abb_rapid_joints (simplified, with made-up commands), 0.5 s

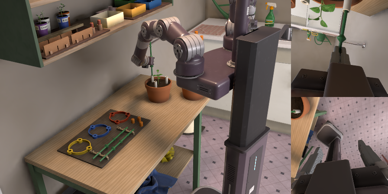R joints 72 -4 21 134 0 29 -36, 128 -405 401, 0 0 -100, -58 -82 0, 94. L joints -15 72 20 56 113 49 33, 612 -122 254, 40 -83 -40, 90 43 0, 6. Torso joints 922. Base. Camera -712 1148 977, 65 -59 -47, -69 -72 -6
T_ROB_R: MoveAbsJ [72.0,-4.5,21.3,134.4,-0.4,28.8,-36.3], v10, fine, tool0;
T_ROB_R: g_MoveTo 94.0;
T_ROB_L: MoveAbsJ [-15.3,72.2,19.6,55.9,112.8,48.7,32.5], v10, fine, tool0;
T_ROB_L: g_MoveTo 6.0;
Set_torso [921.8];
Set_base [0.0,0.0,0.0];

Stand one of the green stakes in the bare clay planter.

T_ROB_R: MoveAbsJ [72.1,-4.7,21.2,134.5,-0.3,29.0,-36.5], v10, fine, tool0;
T_ROB_L: MoveAbsJ [-15.4,70.9,20.2,57.1,112.8,48.4,32.5], v20, fine, tool0;
T_ROB_L: g_MoveTo 32.0;
Set_base [0.0,-0.1,0.0];
